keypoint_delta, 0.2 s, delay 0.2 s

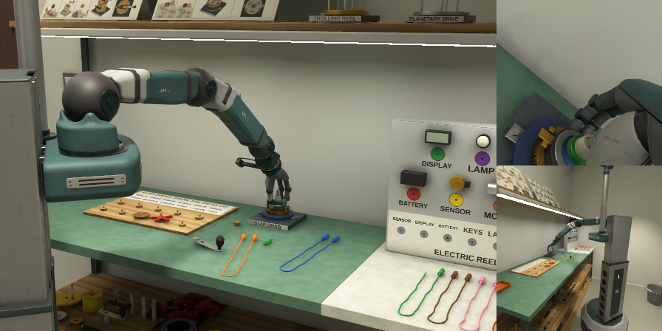R 92 580 1918, 1 100 2, 56 -2 83, 47, tips 15 14 124, 24 75 125, 6 77 125. Base. Camera 1462, 0 23 97, 100 0 0

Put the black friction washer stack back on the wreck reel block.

R500501500493500489508500510t500492500i500509500m500509500 B500500500
